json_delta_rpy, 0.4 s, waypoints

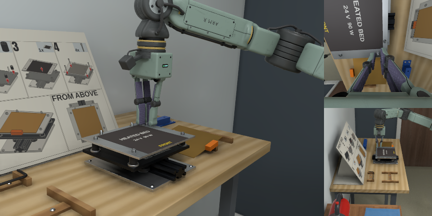R 537 486 82, 0 0 -100, 82 58 0, 13. Base. Camera -159 628 259, 95 -24 -21, -23 -97 5

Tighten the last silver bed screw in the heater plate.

{"arm": {"position": {"x": 2.9, "y": 4.6, "z": 0.3}, "rotation": {"roll": -0.4, "pitch": 0.0, "yaw": 56.4}}}
